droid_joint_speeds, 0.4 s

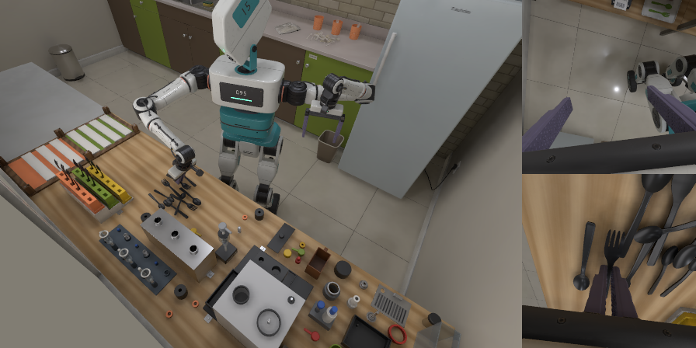R joints 83 32 -98 93 80 -102 -7, 439 -235 33, -14 -37 -92, 94 -35 0, 8. L joints 87 104 -47 138 123 -115 42, 199 380 264, 0 0 -100, 0 -100 0, 128. Torso joints 326. Base. Camera 1148 314 1016, -65 -13 -75, -24 97 4

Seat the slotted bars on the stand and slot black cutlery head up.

[0.18, 0.64, 0.32, -0.02, 0.25, 0.26, -0.04, 1.00, 0.00, 0.00, -0.01, 0.00, 0.00, 0.01, 0.00, 0.00, 0.001, 0.000, 0.000, 0.000]
